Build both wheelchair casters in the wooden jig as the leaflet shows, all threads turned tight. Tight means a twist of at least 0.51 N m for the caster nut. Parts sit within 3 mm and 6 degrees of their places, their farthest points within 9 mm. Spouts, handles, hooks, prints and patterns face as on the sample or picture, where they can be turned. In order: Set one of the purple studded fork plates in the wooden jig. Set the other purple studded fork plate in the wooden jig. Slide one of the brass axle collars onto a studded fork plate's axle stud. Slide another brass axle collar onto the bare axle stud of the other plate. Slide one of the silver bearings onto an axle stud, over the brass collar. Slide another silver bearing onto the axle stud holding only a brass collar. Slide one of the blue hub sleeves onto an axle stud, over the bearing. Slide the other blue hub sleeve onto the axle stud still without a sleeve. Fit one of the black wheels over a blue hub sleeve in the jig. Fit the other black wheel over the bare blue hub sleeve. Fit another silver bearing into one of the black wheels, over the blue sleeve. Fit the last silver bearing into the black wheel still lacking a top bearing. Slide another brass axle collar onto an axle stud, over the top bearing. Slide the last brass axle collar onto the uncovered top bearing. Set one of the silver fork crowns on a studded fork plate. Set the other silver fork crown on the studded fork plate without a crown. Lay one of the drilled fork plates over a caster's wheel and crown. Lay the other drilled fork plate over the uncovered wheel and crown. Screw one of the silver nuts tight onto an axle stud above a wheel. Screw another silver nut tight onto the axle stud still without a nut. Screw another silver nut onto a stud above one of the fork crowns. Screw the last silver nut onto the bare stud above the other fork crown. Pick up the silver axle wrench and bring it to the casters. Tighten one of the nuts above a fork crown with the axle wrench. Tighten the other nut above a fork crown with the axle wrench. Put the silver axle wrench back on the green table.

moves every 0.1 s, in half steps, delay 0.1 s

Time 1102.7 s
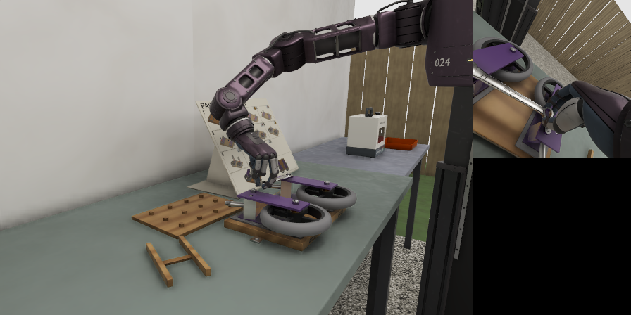C512 R519552426503600498578497438010t513527604i521552605m505548605r492536547l482535543e539476478

R501498492
hold
Rt502512496i499491497
hold
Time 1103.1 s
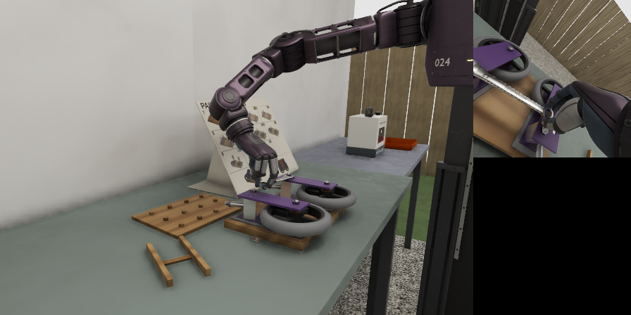C512 R519552424503600498578497438011t512527605i519552605m505549605r492536547l482535543e538476477

hold
R502498498
R503498494
R511498487500492500500
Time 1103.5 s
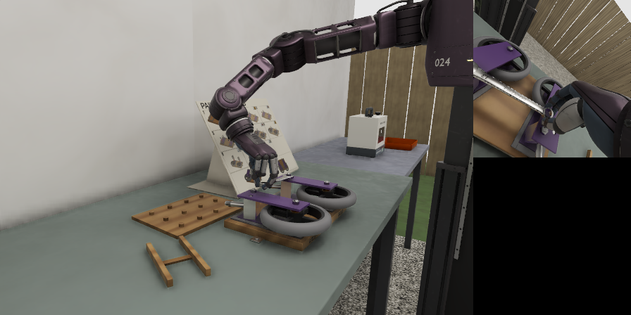C512 R519552424503600498578497438011t512527604i520552605m505549606r492536547l482535543e538476477

R518500482500484502500e496492480
R528500477502476502500
R534498477502474500500
R535498483500476500500
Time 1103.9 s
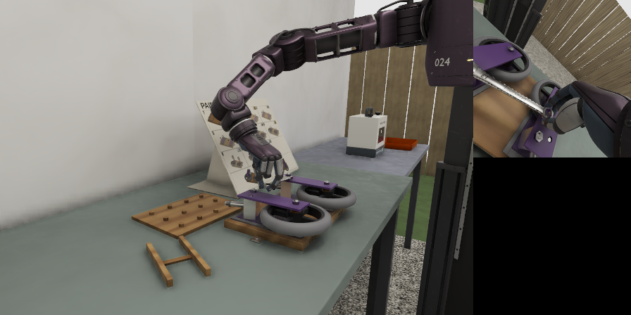C512 R522552421502600498584497446011t512527604i520552605m505549606r492536547l482535543e538475473

R527498492500482500500
R518500500500490500500
R509500505
R503500508
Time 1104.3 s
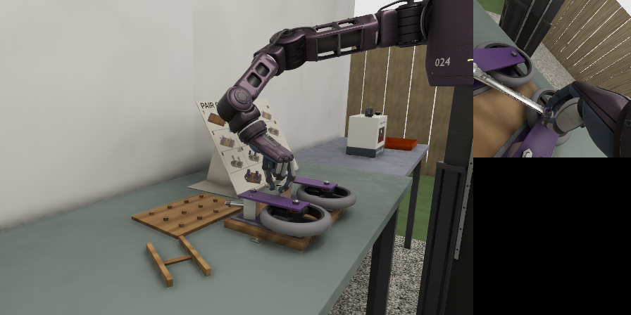C512 R527552419502600499590497457011t512527604i520552605m505549606r492536547l482535543e538475471

R503498508
hold
hold
hold
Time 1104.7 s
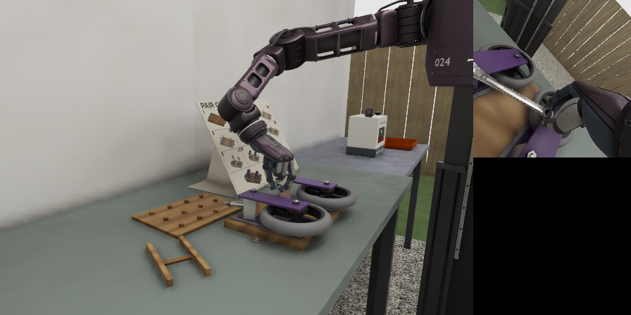C512 R527552420503600499590497457011t512527604i520552605m505549606r492536547l482535543e538474472

R502498500
R500498502500502500500
R500498504500504500500
R502498504
R503498506
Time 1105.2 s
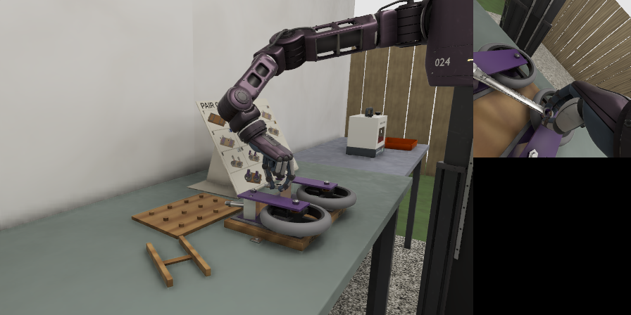C512 R527552421503600498590497456011t512527604i520552605m505549606r492536547l482535543e538474473

R503498506
R503500508
R503500508
R503498506
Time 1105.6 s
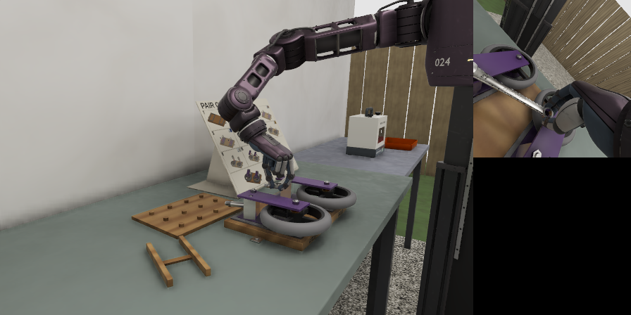C512 R527552422503600498590497456011t512527604i520552605m505549606r492536547l482535543e538474474

R505498506i498490496m500497498
Rt503514495m500496498
Rt503516495i498489496m500495498
Rt504517494
R502500504
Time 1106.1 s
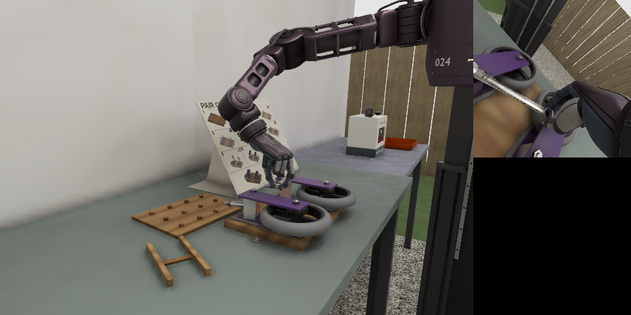C512 R527552423503600498590497456011t512527604i519552605m505549605r492536547l482535543e538474475

Ri499488496
hold
R504500502
R504500498
R504500496
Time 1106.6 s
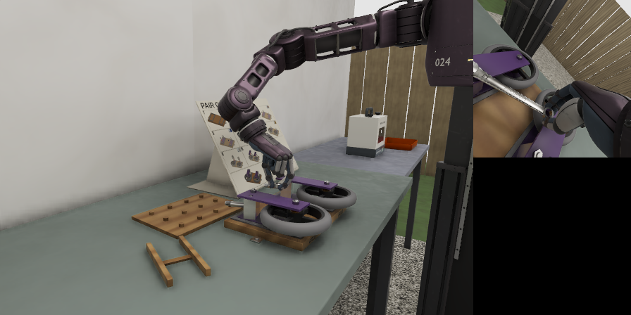C512 R527552423503600498590497456010t512527604i520552605m505549605r492536547l482535543e538474475

R503498494
R503498490t502513496i498489496m500496499
R501498488t502511497i498491497m500498499
R501498490
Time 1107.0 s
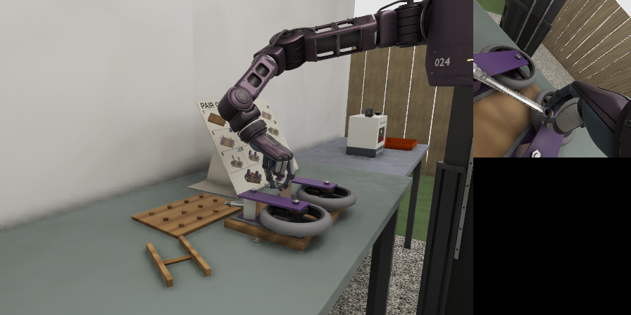C512 R527552421503600498590497456011t513527604i520552605m506549605r492536547l482535543e538475474

R503498494
hold
hold
hold
R498500500500504500500
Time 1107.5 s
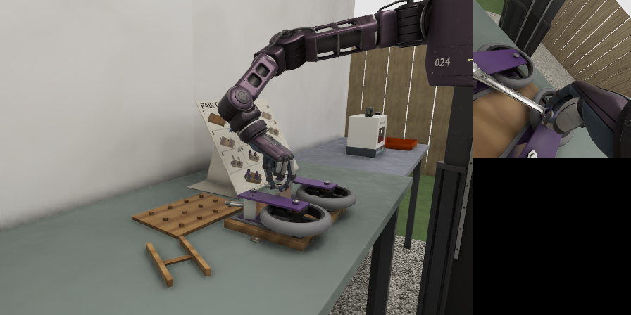C512 R527552420503600499590497456011t513527604i520552605m506549605r492536547l482535543e538475473

R492500503500508500500
R486500505500512500500
R481498510500514500500
R481498510502516500500
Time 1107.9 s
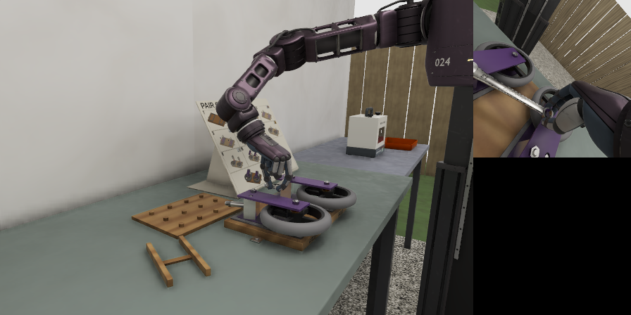C512 R525552421503600498587497452011t513527604i520552605m506549605r492536547l482535543e538475474

R483498510502516500500
R489498507500512500500e498496504
R495498507
R501498506500502502500
